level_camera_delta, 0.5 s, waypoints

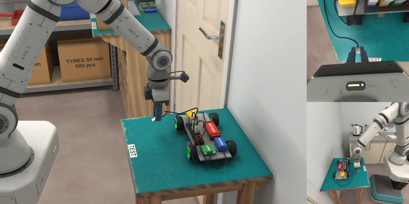R 8 706 1116, -2 100 5, 22 5 -97, 15. Camera 784, 0 50 86, 100 1 0

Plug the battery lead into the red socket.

R561461438515509436485
